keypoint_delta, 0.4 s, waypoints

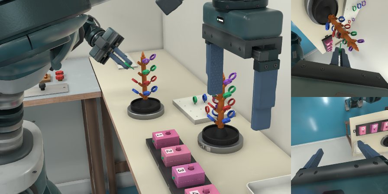R 108 191 452, 0 100 0, -27 0 96, 110. L -76 340 1143, 67 48 -57, 66 -73 16, 7. Base. Camera 515, -2 37 93, 100 5 0

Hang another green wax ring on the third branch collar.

R500500500 L509509502496506500505496503 B500500500
